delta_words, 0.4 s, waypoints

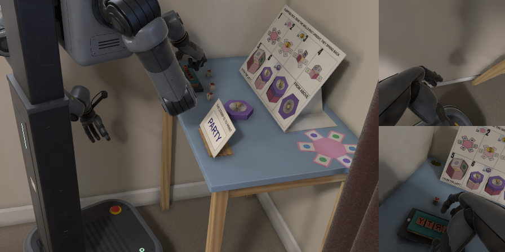R 36 769 1483, -18 95 24, 98 15 12, 36, tips 17 10 113, 27 82 114, 6 44 71, -13 41 64. L -282 1082 1458, 52 81 -25, 40 -50 -77, 96, tips 17 13 122, 29 -106 123, 6 -107 125, -18 -107 121. Camera 1609, 3 57 82, 100 -5 0

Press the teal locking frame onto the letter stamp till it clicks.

R left 12 up 67 near 42 tipaway 0 open 1t500500500i501500500m500500503r500500503 L right 0t500500500m500500500
